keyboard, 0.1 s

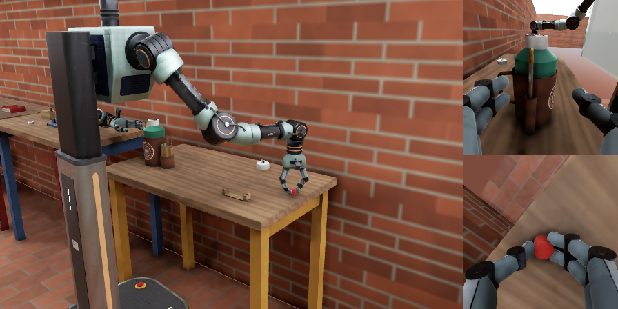R 230 597 1527, 1 100 0, -100 1 -8, 13, tips 0 -14 144, 12 16 146, -12 17 146. L -493 464 2040, 77 7 -63, -63 0 -77, 77, tips 0 48 145, 12 -46 147, -12 -46 147. Base. Camera 623, 0 28 96, 100 1 0

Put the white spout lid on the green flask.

R> a3 r12 w9 e1 x13 L> d14 f1 w10 i2 q1 j3
